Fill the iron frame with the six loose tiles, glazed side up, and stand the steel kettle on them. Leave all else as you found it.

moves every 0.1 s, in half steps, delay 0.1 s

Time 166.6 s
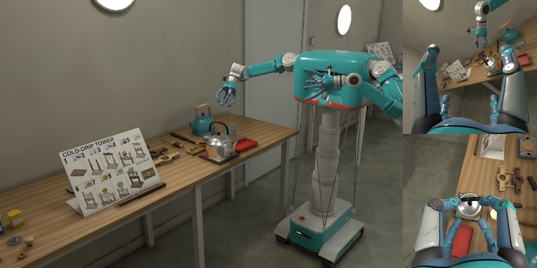C521 R532640728459574446475548584049t500469624i531500623m500531623r470500623e568621825 L632610678407514533534501594126t500573623i573500623m500427623r427500623e738640637

hold
hold
hold
hold
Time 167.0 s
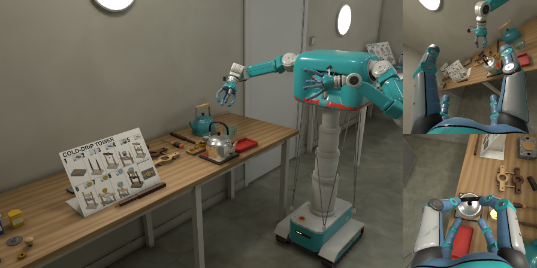C521 R532640728459574446475548584049t500469624i531500623m500531623r470500623e568621825 L632610678407514533534501594126t500573623i573500623m500427623r427500623e738640637

done
